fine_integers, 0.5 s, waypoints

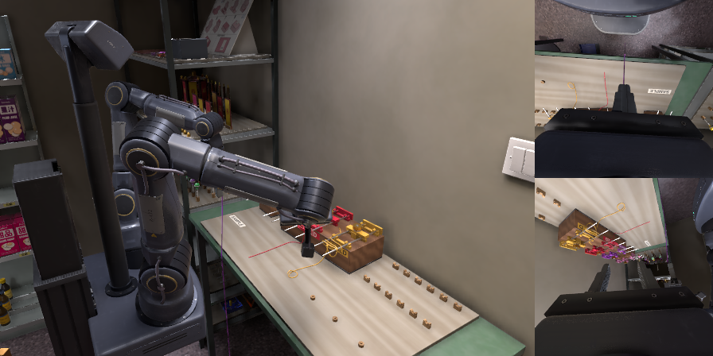R 368 -318 1081, 37 70 -62, -89 46 -1, 50. L 310 45 1034, 7 -1 -100, 4 100 0, 0. Base. Camera -108 -977 1522, 47 80 -37, 86 -51 -2
36847,-31768,108148,-11995,19647,5744,4966,31006,4472,103408,613,30692,-64,0,0,0,0

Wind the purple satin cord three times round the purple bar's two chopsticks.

36848,-31770,108148,-12000,19651,5737,4966,32288,3655,106929,588,29716,-104,0,-2,1,-3
